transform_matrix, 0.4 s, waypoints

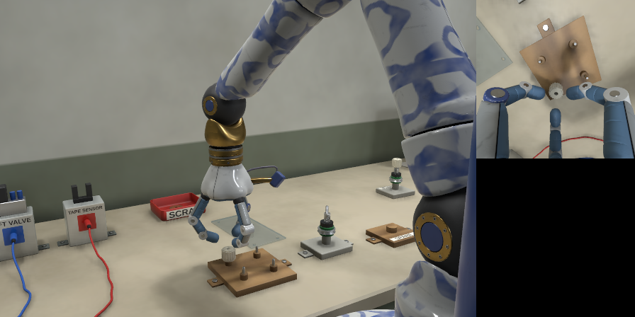R 462 83 58, 0 0 -100, -56 83 -1, 36, tips 0 -26 133, 23 13 133, -23 13 132. Base. Camera -187 387 379, 87 -44 -23, -45 -89 -3
matrix: -0.826 -0.563 0.003 0.462 -0.563 0.826 -0.004 0.083 0.000 -0.005 -1.000 0.058; gripper: 0.036; thumb: 0.000 -0.026 0.133; index: 0.023 0.013 0.133; middle: -0.023 0.013 0.132
base: 0.000 0.000 0.000

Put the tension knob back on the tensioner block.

matrix: -0.827 -0.562 0.003 0.461 -0.562 0.827 0.000 0.087 -0.002 -0.002 -1.000 0.045; index: 0.023 0.013 0.132
